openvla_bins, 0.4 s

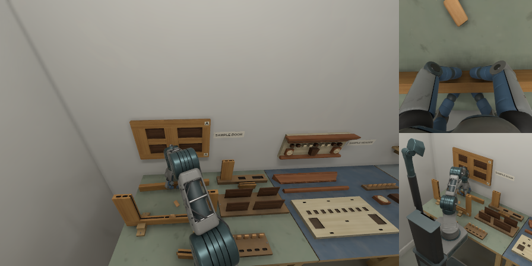R -163 345 891, 0 86 52, -76 -34 55, 27, tips 0 -23 155, 24 0 154, 0 23 156, -24 0 156. Base. Camera 784, 0 -86 -52

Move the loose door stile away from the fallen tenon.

128 128 128 128 128 128 25 128 99 147 166 129 158 129 168 162 87 129 163 128 128 128
